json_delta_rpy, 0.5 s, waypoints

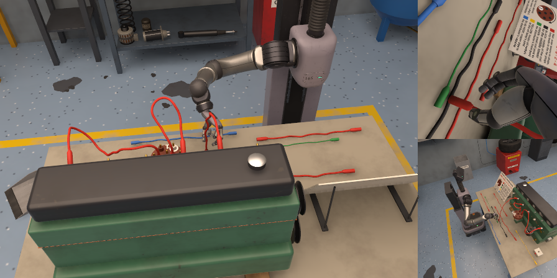R 363 -458 73, 50 -36 -79, 49 87 -9, 26, tips 12 20 105, 20 59 105, 5 59 105, -9 34 56. Base. Camera 1337 -509 1102, -69 3 -72, 9 100 -4

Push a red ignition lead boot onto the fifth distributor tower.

{"arm": {"position": {"x": 5.0, "y": -8.3, "z": -28.1}, "rotation": {"roll": -0.1, "pitch": -2.6, "yaw": 1.1}, "grip": 0.37, "thumb": {"thumb_x": 0.0, "thumb_y": -2.0, "thumb_z": 0.0}, "index": {"index_x": 0.0, "index_y": 2.0, "index_z": 0.0}, "middle": {"middle_x": 0.0, "middle_y": 2.0, "middle_z": 0.0}, "ring": {"ring_x": 0.0, "ring_y": 0.1, "ring_z": 0.0}}, "base": {"forward": 0.1, "left": 0.0, "turn_left": 0.0}}
